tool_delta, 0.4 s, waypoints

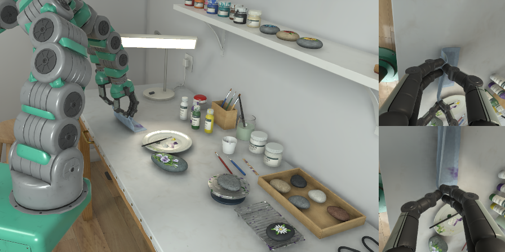R -197 612 1421, 19 96 21, 75 -28 59, 0, tips 0 -8 144, 12 4 146, -12 6 146. L -276 610 1528, 20 98 10, 79 -22 57, 0, tips 0 10 145, 12 -4 147, -12 -4 146. Camera 697, 3 42 91, 100 -7 0

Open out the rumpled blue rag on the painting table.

R499448529530500502500t500525484i500480488m500479488 L500448532531499499500t500472483i500522488m500521488
